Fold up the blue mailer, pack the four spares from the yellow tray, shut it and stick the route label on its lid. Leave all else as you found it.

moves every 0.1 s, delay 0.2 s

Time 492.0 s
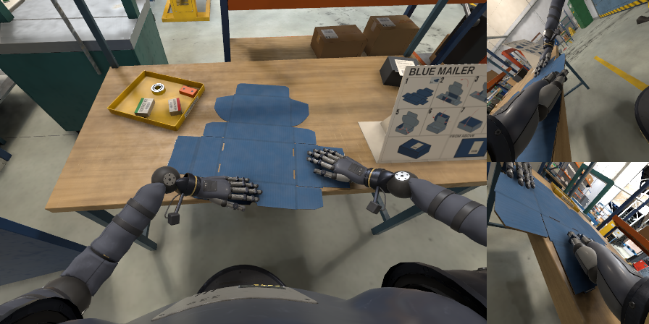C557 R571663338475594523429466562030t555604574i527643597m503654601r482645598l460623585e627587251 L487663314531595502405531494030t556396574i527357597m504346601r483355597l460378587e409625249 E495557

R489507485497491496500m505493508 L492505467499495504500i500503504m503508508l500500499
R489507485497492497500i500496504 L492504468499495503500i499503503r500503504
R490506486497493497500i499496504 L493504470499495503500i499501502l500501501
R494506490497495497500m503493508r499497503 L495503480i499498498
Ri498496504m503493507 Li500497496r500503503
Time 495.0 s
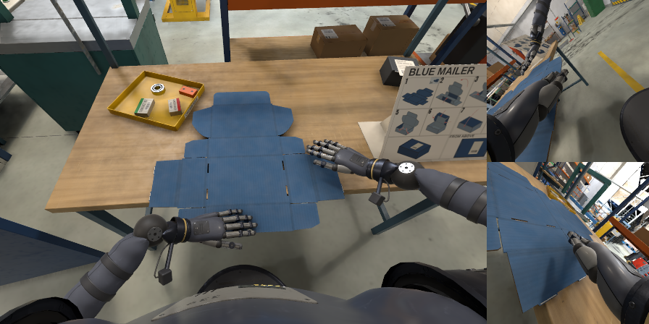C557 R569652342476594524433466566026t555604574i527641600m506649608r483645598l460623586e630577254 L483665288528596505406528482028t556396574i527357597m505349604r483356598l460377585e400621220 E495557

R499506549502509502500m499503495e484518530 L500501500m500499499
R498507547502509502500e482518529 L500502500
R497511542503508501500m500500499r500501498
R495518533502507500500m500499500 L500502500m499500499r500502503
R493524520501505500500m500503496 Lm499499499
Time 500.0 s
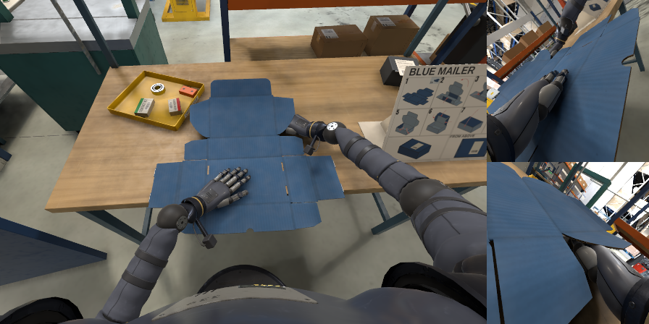C557 R537664388470591527432459562029t555604574i527641600m504653602r482645598l460623586e593603291 L486665319523594525436534432033t556396574i527354593m504343597r482353594l460377585e425630220 E495557

R497496496499496504500 Li500504505m501507508r500503504
R493493491497490508500 Li500505506m501507508r500504504
R491492487497486511500 Li500505506m501508509r500504505
R490491486497485511500 Li499506507
R490490486498484509500t499501500 Lm500508509r500504505
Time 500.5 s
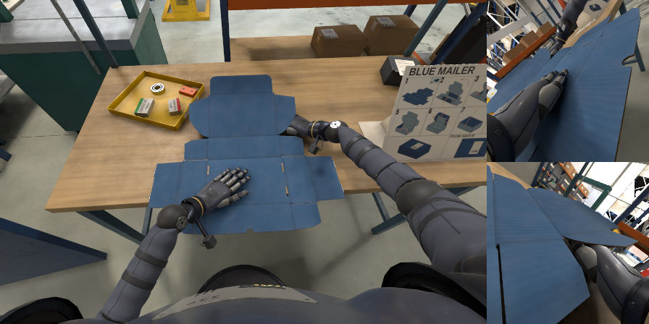C557 R535662385460589522430455556029t555604574i527641600m504653602r482645598l460623586e591604292 L486665319523594526436535432032t556396574i527355594m505344598r482354595l460377585e425630220 E495557

R491487487500483507500 Li499506507m500509509r500505506
R491485486501482504500t502500500 Lm500509510r500505506
R492484485501482502500 Lm500509510r500505506
R490484481499482499500t503499499
R488486476497482497500t504499499e505489506 Lm500509510
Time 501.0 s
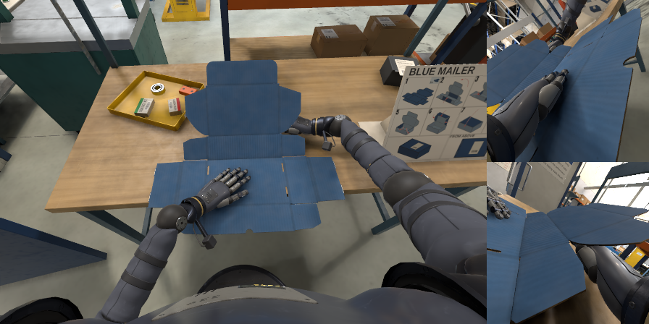C557 R529655377444583505423446534027t552605575i527642600m504653602r482645598l460623586e585603296 L486664319524594526436535432030t556396574i527356596m505346600r483355597l460377586e425630219 E495557

R491489471496485495500t505499499
R496493468496489492500t506498499 Li498505506
R501497466495492490500t506498499
R505498467495494489500t506498500 Li498505505m499509509
R506500469494497489500t506498500
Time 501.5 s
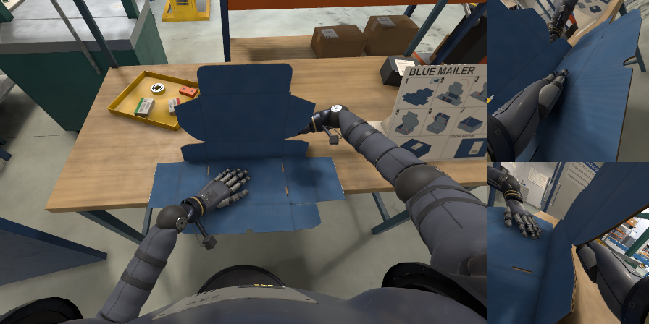C557 R526649362453587485412455515027t552606574i527642599m504653602r482645598l460623586e590599298 L486664319524593526436536432030t556396574i527356597m505346601r483355598l460377586e425630220 E495557

R506501472494499491500 Li499504504
R505502473493500492500t507497500e520491490 Li499505505m500510509
R505502476494501493500
R504503493500500495500t508496500 Lm500510510r500504504
R502505516509498499500 Lm500510511
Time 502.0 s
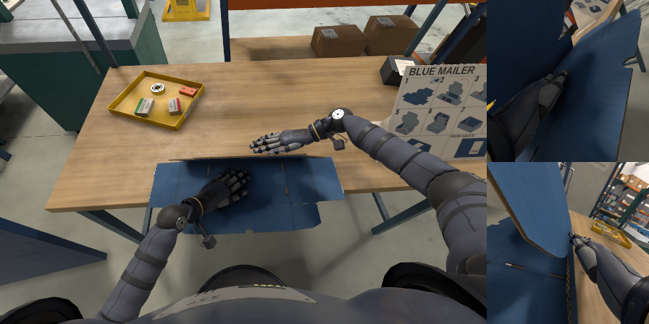C557 R529649345470591472405474517027t554605574i527642599m504653602r482645598l460623586e602595291 L486664319524593526436536432030t556396574i527357597m504346601r482355598l460377586e425630220 E495557

R502506530514496500500t505497501 Lm500509510
R505507534514495499500t504497501 Li499505505m500510510
R512508533514495498500t501498502
R521511533514497496500t495500505 Lm500510510
R533512527511499493500
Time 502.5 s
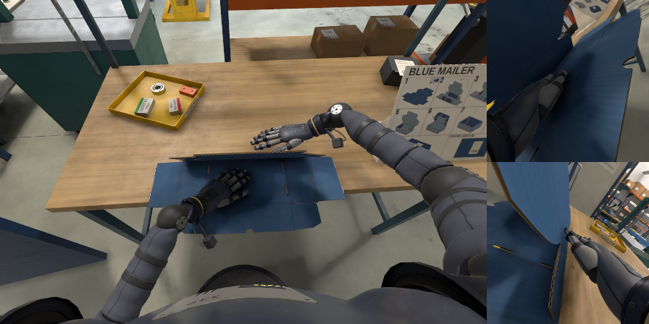C557 R531651356473595487404473507031t569601567i527642599m504653602r482645598l460623586e600595295 L486664320524594526436535432029t556396574i527357597m504346601r482356598l460377586e425630220 E495557

R544513519507501491500e510490499 Li499505506
R552513510505502490500t489498517
R555512502503503488500t491496519 Lm500511511
R546497499502504491500t494497509 Li499505505
R544492497501504491500t493498507 Lr500503503
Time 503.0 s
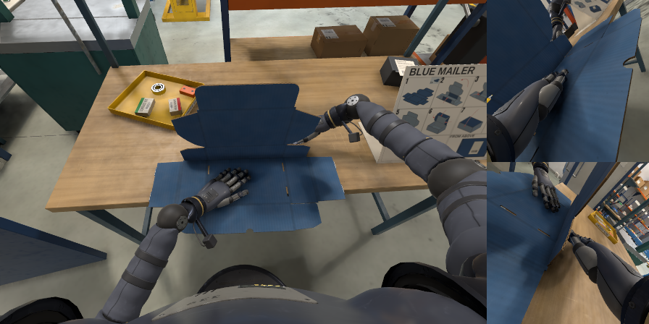C557 R550653365484599499401484505030t559603573i527642599m504653602r482645598l460623586e601591296 L486664319524594526436535432030t556396574i527357597m505346601r483356598l460377586e425630220 E495557

R535494490500500492500
R524495482500497495500t498500502
R513497475500495497500t501500499
R506497472500494498500t503503495e518490482
R499497472500495501500t500504494e517490482 Li499504504
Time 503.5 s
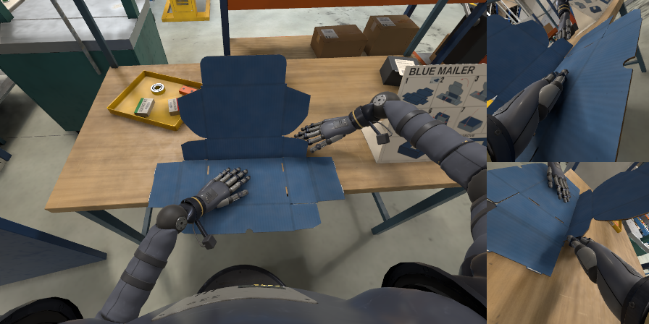C557 R569650359498600500400498506032t551601582i527642599m504653602r482645598l460623586e612585288 L486664319524593527436536432029t556396574i527357597m504347602r482356598l460377586e425630220 E495557

R495498472500497503500t506501495i501502497
R489499473499499505500t498502497i502502496
R485500475499501506500t500501499i502502495 Li499504505
R480501480500503506500t500500499i502503494 Lr500502503
R476501485500504506500i501502497
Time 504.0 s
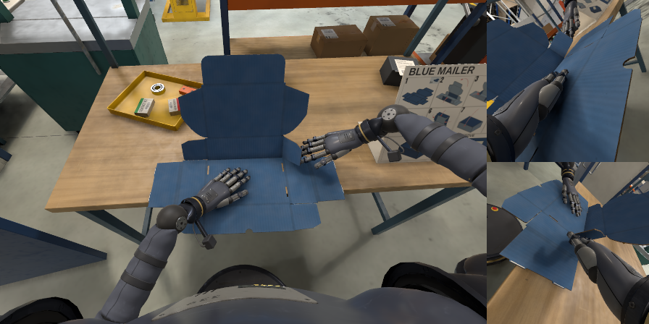C557 R566649343494600500400494501028t554604575i526641600m504653602r482645598l460623586e621581278 L486664319524593527436536432029t556396574i527357597m504347602r482356598l460377586e425630220 E495557

R473502489500505505500i500501500 Li499504504r500502502
R472503492500506504500t501500500i499499502m502501499 Lr500502502
R471502495500507503500
R470502499500508502500 Li499503504
R470501504500508500500
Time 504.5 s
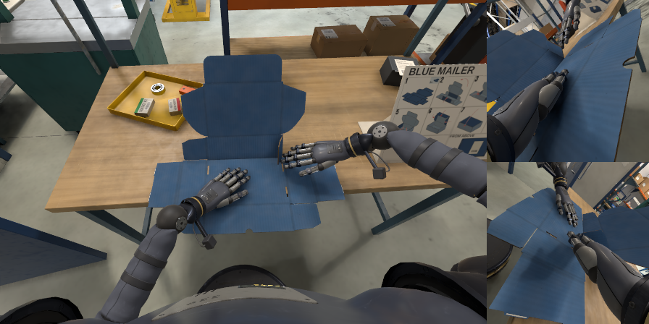C557 R553649336485599502402485510030t556604574i527643597m504653602r482645598l460623586e623582273 L486664319524593527436536432029t556396574i527357597m504347602r482355598l460377586e425630220 E495557

R471500508500507498500m500501499e491504514 Lr500502502
R479499507500505498500 Li499504504
Rm499500500 Li499505505
Li499504504
Li499503503m499511511
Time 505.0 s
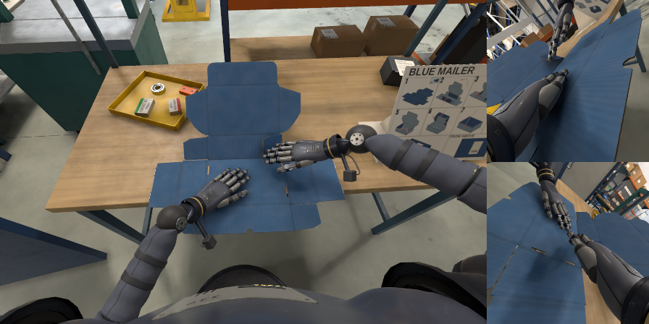C557 R539649338486599503404486522030t556604575i526643597m505654601r483645598l460623586e620584277 L486664319524593527436536432029t556396574i527357597m505346602r482355598l460377586e425630220 E495557

hold
Li500503503r500501502
R500501502
R500502502r500500499
R500502502 Lr500501501
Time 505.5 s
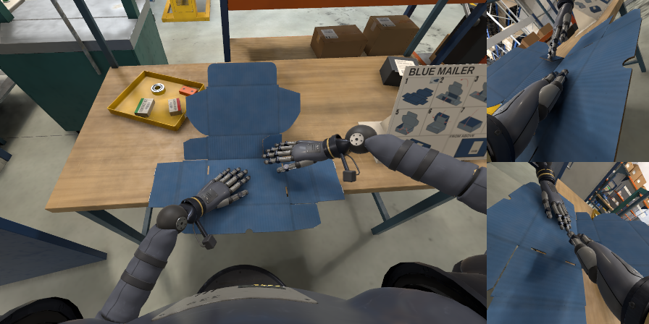C557 R539649338486599504404486522029t556604575i526643597m504654602r483645598l460623586e620584277 L486664319524593527436536432030t556396574i527357597m504346601r482355597l460377586e425630220 E495557

Rr499500500
Rr499499501
Lr500501500
hold
Rr499499501e497510496 Lm500512512r500502501
Re494518491 Li500504504r500502502
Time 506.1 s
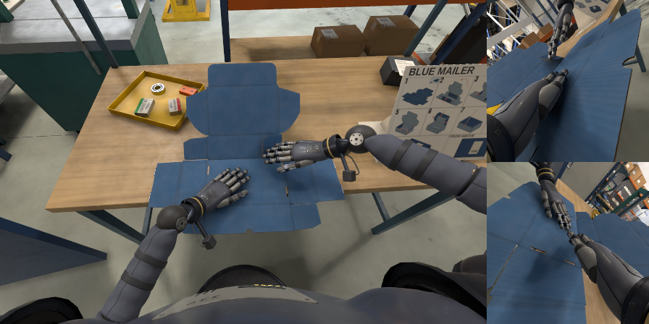C557 R539650338486599504404486522030t556604575i526643597m504654602r482645597l460623586e620585277 L486664319524593527436536432030t556396574i527356596m504346601r482355597l460377586e425630220 E495557

Re492522489 Lr500503503
Rr500500501e491521490
Re490522490 Li499504505r500503503
Re488523490
Re486524489 Lm499512512
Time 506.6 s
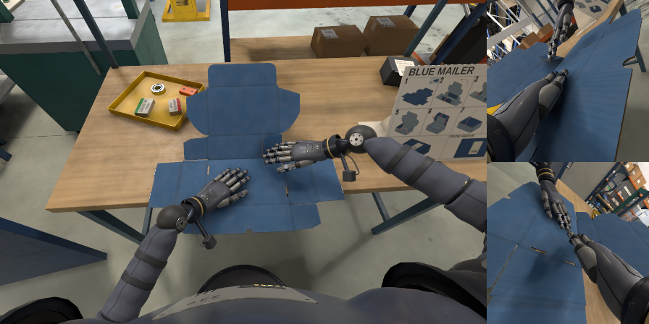C557 R539650338486599504404485522029t556604575i526643597m504654602r482645597l460623586e617593273 L486664319524593526436536432030t556396574i527357597m505346602r482356597l460377586e425630220 E495557

Rr500500499e483525490 Lr500502503
Re481525490 Lm499512512
Rr501500500e479525491
Re476524491 Li500503504r500501502
R499499500r501499501e476522492
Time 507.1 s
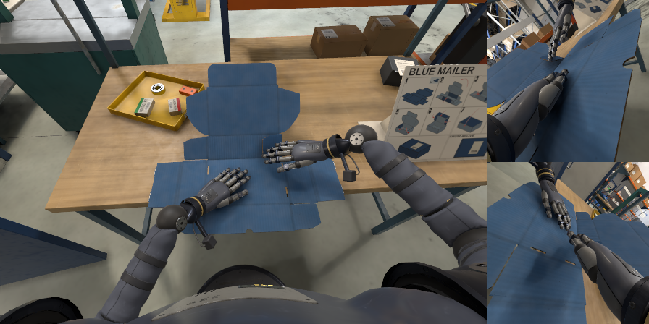C557 R539650338486599504404485522029t556604575i526643597m504654602r482645597l460623586e609606266 L486664319524593527436536432029t556396574i527357597m504346602r482356598l460377586e425630220 E495557

R502486494500502500500e490511490 Li500503503
R506471486500503501500e508498486 Li499506507
R508465479500505502500e518491480 Li499506506m499512511r500502502
R507468473501506503500e519491472 L499508499i499504504
R506481463502508505500r499501499e516494455 L498498500495503503500i499507506m499512511
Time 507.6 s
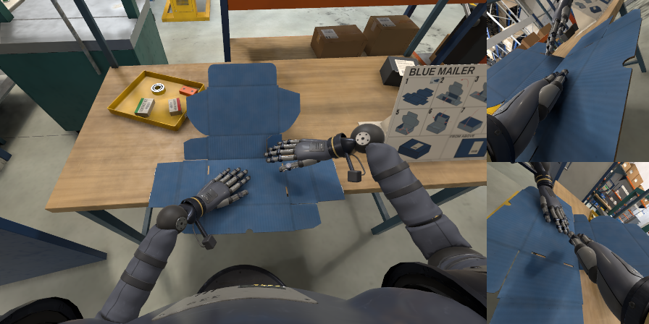C557 R541643335485599504404485524029t556604575i526643597m504654602r483644598l460623586e603614260 L486664319524593527436536432030t556396574i527357597m505346602r482355598l460377586e425630219 E495557

R505496454502510507500e510495436 L496487502495506503500i500502501r500501500
R504505449502510507500e501495424 L493488506496511503500i500500499m500510509r500499499
R503509447502510507500 L491494509498516501500i501496494m501508506r500498498e472495533
R502513448503510507500 L489499511499519500500i501495493m501503502e470492537
R501516449503509506500 L489501512500519499500i501495494
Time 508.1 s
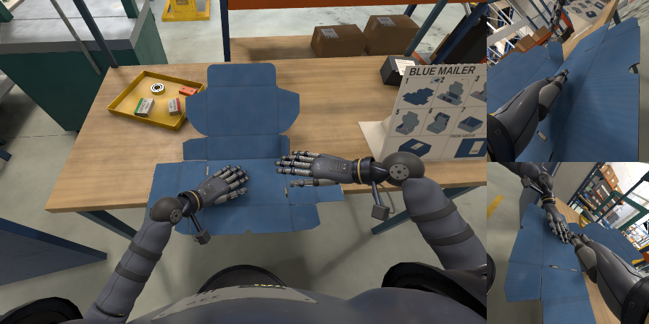C557 R543635314476597511411474538029t556604575i526643597m504654602r482645597l460623586e608610231 L484660320525594522429533437022t556396574i526363604m503356611r482357599l460377586e420629225 E495557

R499520450502507505500 L490501513500519499500m501499500
R496523451502506504500 L490501513500519499500i500496495m500498499
R495525453502505504500 L490501513500519499500m500497498
R494527454502504504500e466474456 L490501512500519499500m500491492
R494531459502504503500 L492505511500516499500m500491491
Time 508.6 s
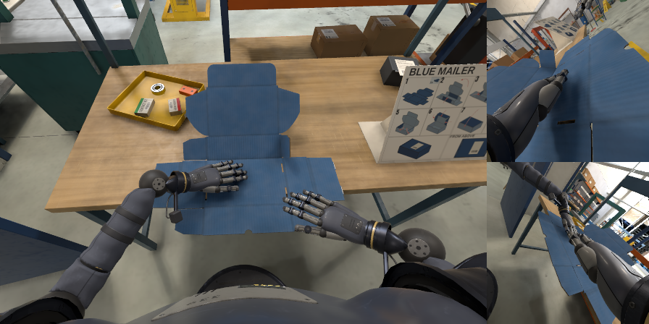C557 R543644287468592521422462550029t556604575i526643597m504654602r482645597l460623586e595599191 L479660326532594512412534466023t556396574i526360601m504356612r482355598l460377586e407625245 E495557

R494535465502503503500 L494511509500513499500
R494541477501502503500 L497517505500508499500
R494545490501500502500e488517506 L499520502
R491540505502499502500e494525515 L500516500
R486531517502500502500 Lr500501501l500501501
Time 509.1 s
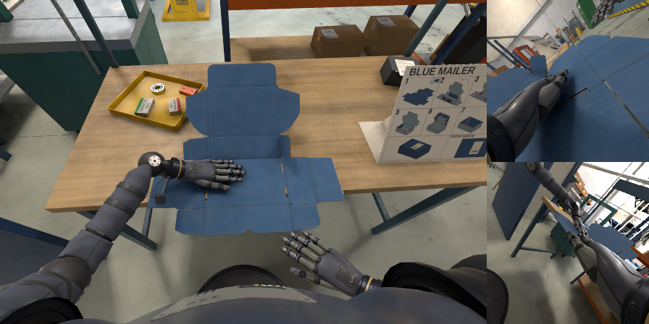C557 R540661267464589527429455554029t556604575i526643597m504654602r482645597l460623586e578592175 L476664331536593503407536491029t556396574i526357598m504346602r482355598l460377586e408622258 E495557

R479519527501500502500 Lt499500500i501502502m500504504l500502502
R475507530501500502500e503523522 Li501504504m500504505l500502501
R478491520500500500500e514508513 Lt501500501i501505504m500504505r500503503l500501500
R483477506498500497500e519493501 Lt502501501i500505504r500504504l500500499
R487468500497500496500e517488496 Li500505504m500505506l500501501
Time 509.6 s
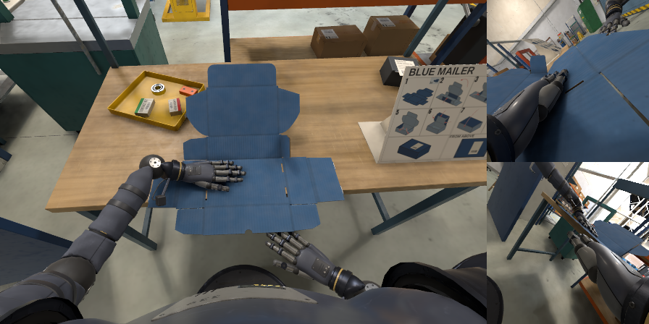C557 R530676277460587530430450552029t556604575i526643597m504654602r482645597l460623586e576606186 L476666332540592504409540492032t555396574i527355595m504344599r482353595l460377585e410622258 E495557

R490465502496500496500e509490496 Lt499500501i500503501m500506506l500499499
R494465508496500495500e500497498 Li500505503m500506507r500503504l500500501
R498466513496500494500r500502498l500501499e493504501 Li501503501r500504504
R501467519495500493500l500501499e488514507 Li501504502r500504505
R502469524495499492500l500504495e486523517 Li501502502m500507508
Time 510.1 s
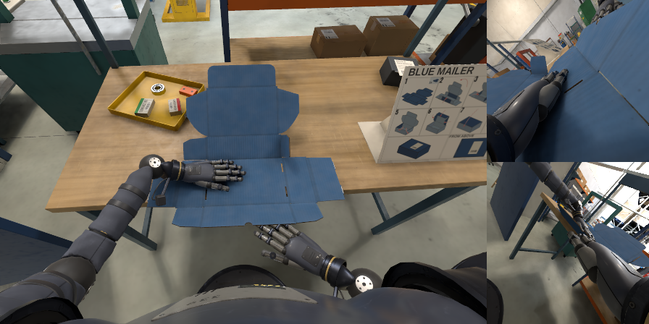C557 R524661279467591524427459555029t556604575i526643597m504654602r482643599l460621588e582602185 L476666332540592504409540492031t556396573i527355594m505345599r482354596l460377584e409622258 E495557

R501474528495499492500r500503497l499505493 Li501502503m500508509r500504505
R501478532495500491500r499504495 Li501502504m501508509r501505506
R502485534495501491500l498504495 Lt500501503i501503504m502509510l500500499
R502493534494501492500r498503496l498502497 Li501503504r502506507
R501501531494500493500l498501498 Li501503504m503510510
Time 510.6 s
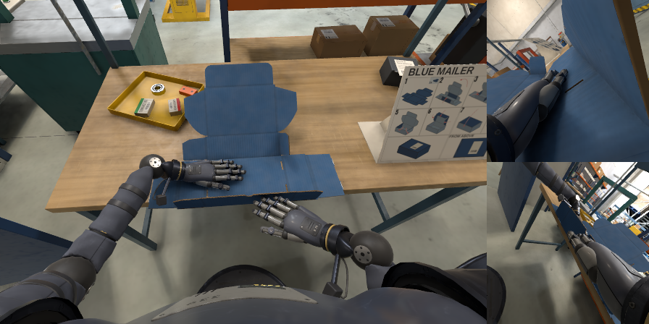C557 R525647290481597514422476558029t556604575i526643597m504654602r484644598l462622586e576615197 L476666332539592504409540491031t555396574i527355594m503344599r481354595l460377585e410622258 E495557

R501504528495500494500r495503497l499500500e494520542 Lt501501501i501503504m503510510
R504496518500497501500l500499502e501508522 Lt501501500i501503504m503510511r503506507l500500501
R509486507505494509500r494501499 Lt501500500i501503504m503510511
R519486497507492513500r495499500 Li501502503
R529490491508492513500r500498502 Li500503504m503511511
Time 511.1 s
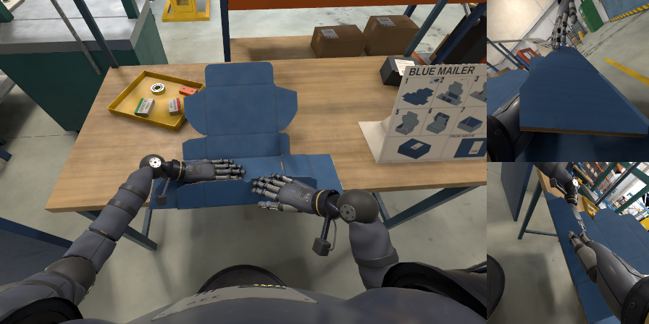C557 R526644303489599508419487557029t556604575i526643597m504654602r484648595l460624584e575626217 L476666332540592504409540491031t555397575i527356595m503345600r482354596l460377584e410622258 E495557

R539498487506492511500r502498502e526477473 Li500504505m503511511
R547504483504493508500e520477472
R548508478503495506500 Li500504505m503511511
R545509473502497504500e502481470 Lt500500499m503512512
R540510466e492482468
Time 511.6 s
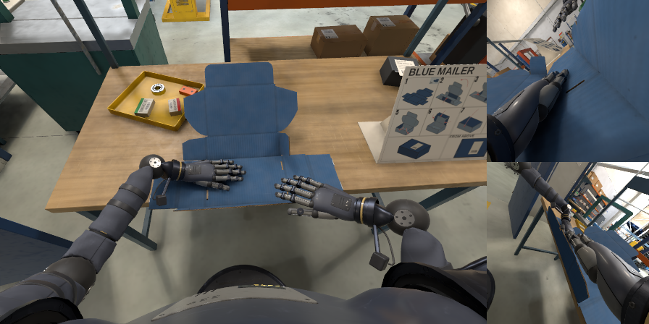C557 R543640298467593517417463542029t556604575i526643597m504654602r482645597l460623585e588615206 L476666332540592504409540491031t556396575i527356596m504346601r482354597l460377585e410622258 E495557

R533511462499501499500
R522520466497504495500 Lm504512512
R511531476495506491500
R502530495494505490500
R497521513494504491500 Li499504504r503506505
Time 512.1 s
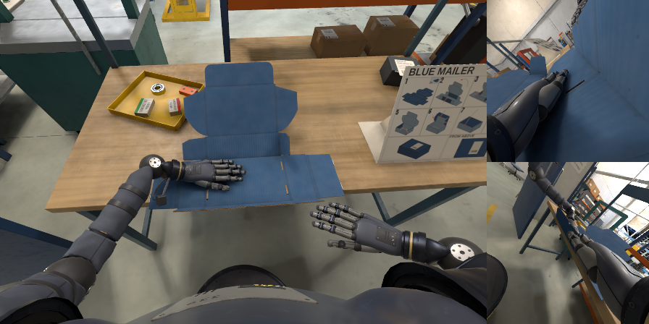C557 R562647281466593518418462542029t556604575i526643597m504654602r482645597l460622585e585605189 L476665332540592504409540491030t556396574i527356596m504346601r482355597l460377585e410622258 E495557

R498510525496502493500 Lm504513512
R500500530498500495500 Lr503507506
R501495531498497497500e524511532 Li499505505r503508507
R501493531498495497500e527509536 Lm504513512
R500492531499492497500 Lm504513512
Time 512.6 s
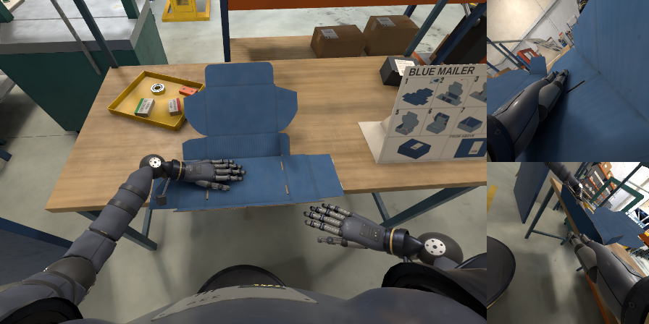C557 R563656287481598511416478549029t556604575i526643597m504654602r482645597l460622585e587609195 L476665332540591504409540491030t556397574i527356596m504346601r483356597l460377585e410622258 E495557

R499491532499490498500r499500500 Lm504513512r502506506
R497492532499487498500 Li499505505m504513512r502505506
R496493531500484498500
R494494529500482499500 Li499504505m504513513
R492494528499482498500 Lr502507507
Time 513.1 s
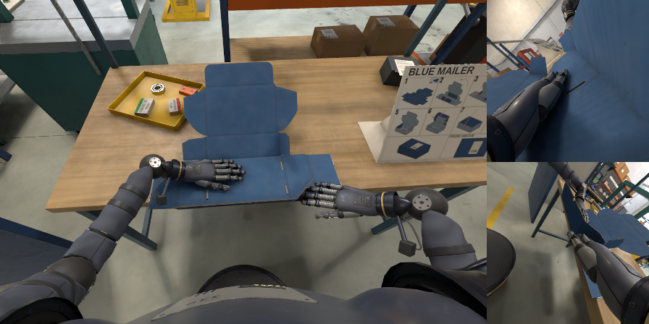C557 R563652303484599506408483535029t556604575i526643597m506652603r482644598l460622585e600613218 L476665332540591504409540491029t556397574i527357597m504347602r483356598l460377585e409622258 E495557

R487494527499483497500m497503497 Lm504512512r502506507
R482495525500483497500
R477496520499485497500m498502497 Li499504504r502505506
R474497514498488496500m500503497 Lr501505505
R474498500496493496500m501500499e487507521
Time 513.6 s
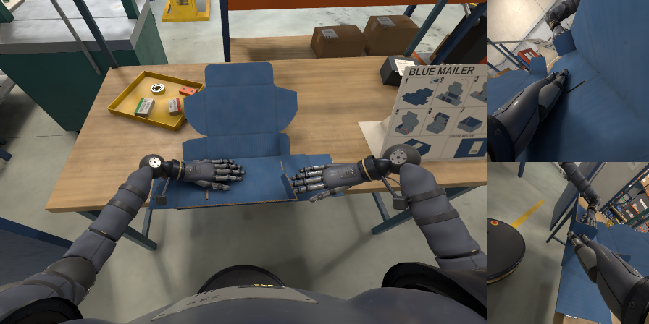C557 R557649318488599500401488502029t556604575i526643597m503654602r482645598l460622585e606613246 L476665332540591505409541491030t556397574i527357597m504347602r483356598l460377585e409622258 E495557

R476499486494499496500m501499501 Lr501505505
R482499477493503496500i501501500m501498502
R489498474493504496500 Lr501504505
R495498483495502497500i502501499
R498500494
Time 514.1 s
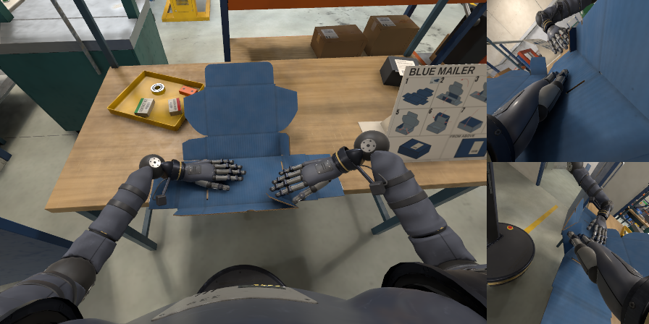C557 R545648315495599491400495493030t556604575i526643597m504654601r482645598l460622585e602616254 L477665332540591505409541491030t556397574i527357597m504347602r483356598l460377585e410622258 E495557

hold
R500500500500500500500 Lr501505505
R500500500
R500499502
R498489510503500502500i501502497 Lm505513512r501504504
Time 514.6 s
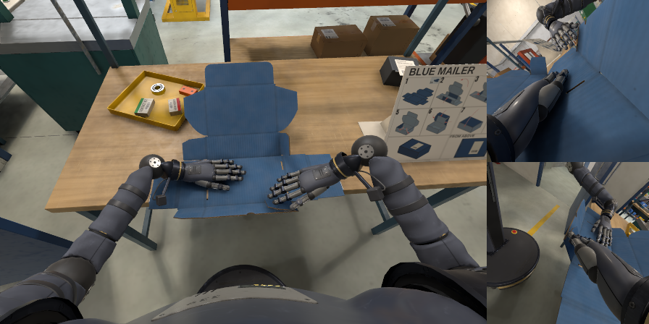C557 R544647310498599486400497495029t556604575i527643598m504653602r482645598l460622585e602616252 L476665332540591505409541491030t556397574i527357597m504347602r483355598l460377585e410622258 E495557

R496477519506500504500 Li499503504
R493471524507500505500i501502496
R489471526507500504500i500503495 Lr501504504
R480474525506500501500i500503496 Lm505513512
R470478522504501499500
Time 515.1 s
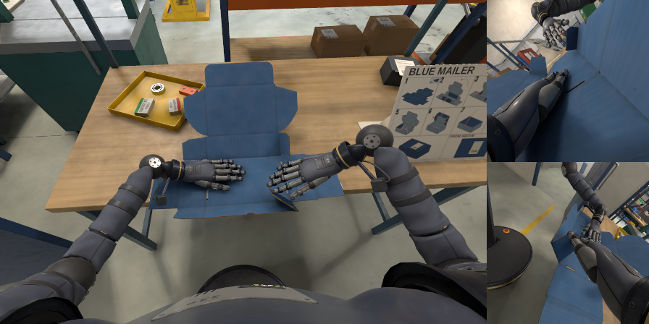C557 R542639317493600494400493495029t556604575i527642599m504653602r482645598l460622585e601615258 L476665332540591505409541491030t556397574i527356597m504346602r483355598l460377585e409622258 E495557

R462482520502502497500i500502497e473503535
R461485519500502496500i500501498e470502535
R474490512500502498500i500502497
Li499504504
R500500500
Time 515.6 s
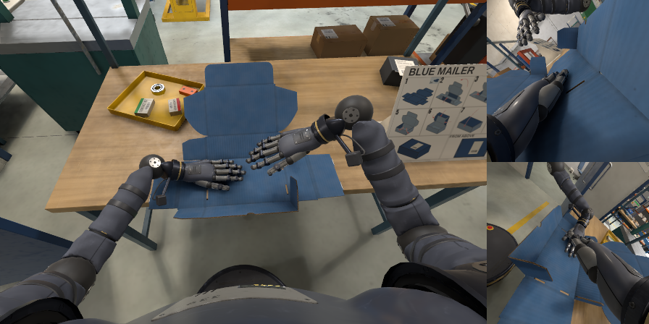C557 R526627329496600500400496497029t556604575i527642599m504653602r482645598l460622585e590616275 L476665332540591504409541491030t556397574i527356597m504346601r483355597l460377585e410622258 E495557

hold
Ri500503497
R499501501t509494503i499499501m500498502 Lr501504505
Rt522470518i497487512m500489510r501496505l501500501
Rt516440537i496475520m500478517r503485514l503495506 Lm504514513
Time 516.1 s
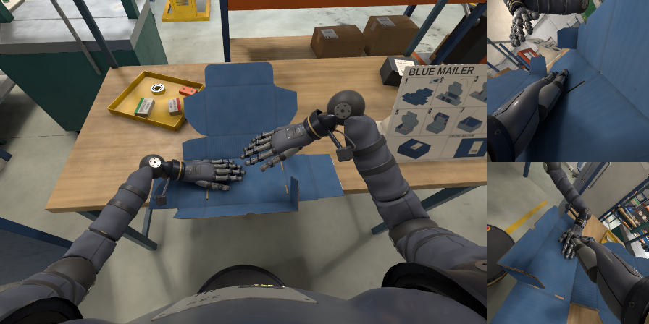C557 R524626330496600500400496498029t556604575i527642599m504653602r482645598l460622585e589616277 L476665332540591504409540491030t556397574i527356596m504346601r483355597l460377585e410622258 E495557

Rt484416545i496473519m500464519r504478517l507489512 Lr500504505
Rt446413533i497476514m500466514r504474517l509487512
Rt444439514m500477507r502477511l508487510 Lr500504504
Rt467468500m500489502r501485506l505492506 Lr501506506
Rt489487497i500497501r501492502l502497502
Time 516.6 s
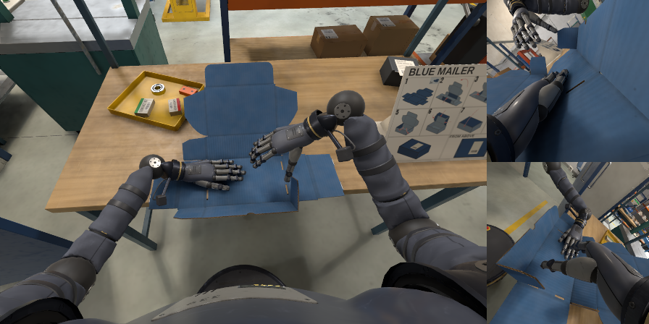C557 R524627330496600500400496498080t554521623i522614621m504617623r486623615l467613596e589616277 L476665332540591504409541491030t556397574i527356596m504346602r482355598l460377585e410622258 E495557

R499502501t493495499 Lr500504504
R496515500500498500500
R492530500500496500500 Li499504505
R491537499500496499500
R491536500500496499500 Lm505514513r501504504
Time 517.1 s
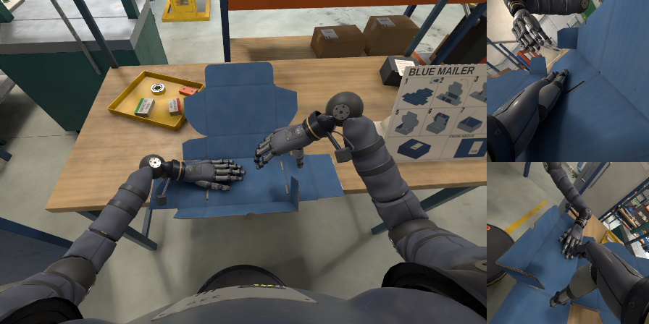C557 R523629330496600500400496497096t516488623i521606624m504607625r488607621l472605602e588617276 L476665332540591505409541491030t556397574i527356597m504347602r482355597l460377585e410622258 E495557

R493531500500497500500l500499501 Li499504504
R496525500 L498509497i499503503
R499521500l500499500 L498499497
R500518500 L497487497i499504504r501504505
R500511500 L492477494499498506500r500502503
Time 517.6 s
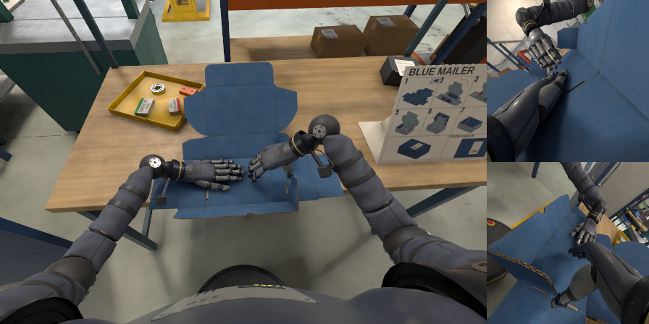C557 R520647330496600500400496491096t515488623i521606624m504607625r488607621l472604602e586620272 L476665332540591504409540491030t556397574i527356597m504347602r482356597l460377585e410622258 E495557

L487472492499496506500i501498498m502508507r500498498
R502511500499499500500 L481471490499494506500i501497497m498495496r499497496
Rt500503501 L477472488498492507500i501497497m496488489r499497496
Rm499501501 L475472487498491506500m496488489
Rt499504501 L475473489498491506500m497493492r500499499
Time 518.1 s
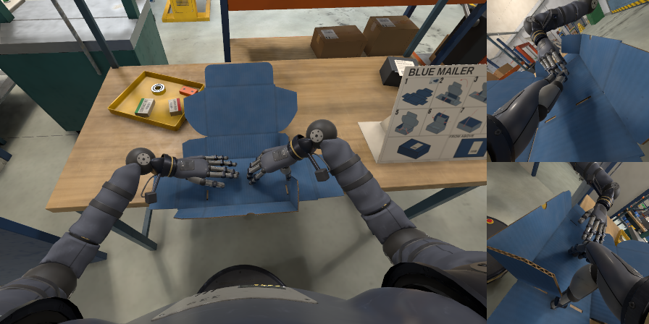C557 R519649330496600501401496491096t516486622i521606624m504606625r488607621l472601604e586620272 L471653328532595505406532486023t556397574i526358598m509359614r483357600l460377585e401619254 E495557

L467481501498492507500m499497497
Rt499505501 L459490516497493509500
Rt499505501m500501501 L454494524496493509500
Rt499506501 L453495525496493509500e489487513
L453495523496494509500
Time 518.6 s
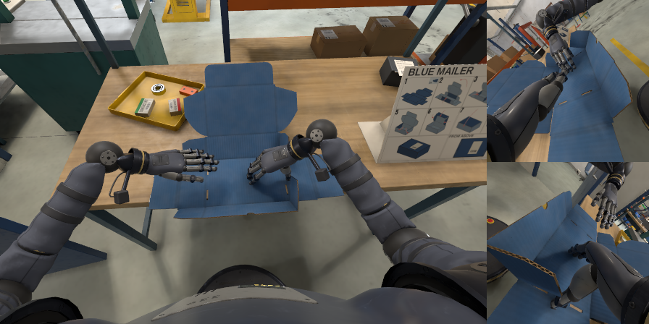C557 R519649330496600501401496490096t515486622i521606624m504606625r488607621l472601604e586620272 L453641327518598506407519470030t556396574i527357597m504346602r482355597l460377585e388611250 E495557

L454495523496494509500
L454495524496493510500
Rt498505501 L456497524496493509500
L471510525498498505500
L490525525500503502500
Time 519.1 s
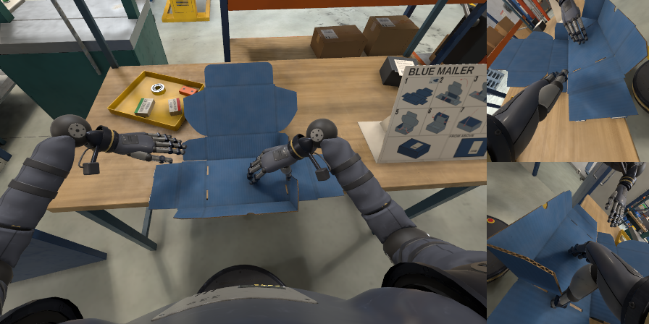C557 R520649330497600501401497490096t516487622i521606624m504607625r488607621l472601604e586620272 L427638339501600500410501457030t556396574i527357597m504346602r482355597l460377585e382603257 E495557

Rm500499501 L504532525500506500500
L511529524500507499500
L521519516501509498500
L527508507502510498500
Rt497506501 L525502490501512498500i503498497m501499499
